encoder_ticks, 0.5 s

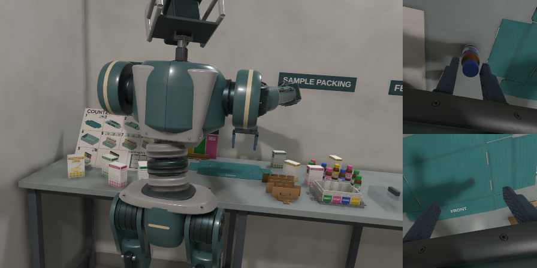R joints 94 29 -113 68 -78 72 -150, 572 -210 130, 0 1 -100, 11 -99 -1, 98. L joints 73 23 -88 75 77 -82 59, 523 105 74, -1 -1 -100, 10 -99 1, 34. Torso joints 488. Base. Camera -827 -229 482, 96 17 -21, 19 -98 7
3119,2383,765,2823,1159,2867,337,98,2884,2311,1045,2906,2924,1119,2720,34,488,0,0,2048

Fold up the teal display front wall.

3119,2384,765,2824,1159,2867,337,98,2913,2321,1064,2939,2941,1078,2736,39,488,0,0,2048
